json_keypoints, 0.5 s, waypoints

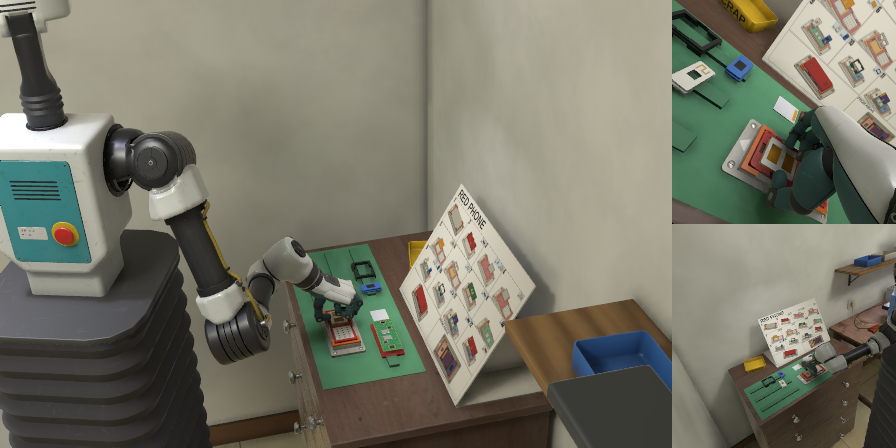R 272 -432 21, 0 -1 -100, 33 -95 1, 18, tips 17 23 107, 17 68 108, 6 44 68, -10 41 61, -22 40 55. Base. Camera -1275 -688 1196, 85 14 -51, 13 -99 -5
{"arm": {"points": [271.8, -431.0, 140.9, 266.1, -413.9, 20.7, 278.6, -449.9, 21.1], "thumb": [16.8, 22.6, 106.6], "index": [17.1, 67.7, 108.1], "middle": [6.4, 43.8, 68.5], "ring": [-9.9, 40.8, 61.0], "little": [-21.6, 40.5, 55.3]}, "base": [0.0, 0.0, 0.000]}

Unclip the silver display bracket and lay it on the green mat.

{"arm": {"points": [271.7, -431.1, 149.2, 266.4, -414.8, 29.0, 278.3, -449.2, 29.4], "thumb": [17.0, 22.4, 106.3], "index": [17.2, 64.9, 107.2], "middle": [6.4, 43.8, 69.0], "ring": [-10.0, 40.6, 61.6], "little": [-21.3, 40.5, 55.3]}, "base": [-0.2, 0.0, 0.000]}
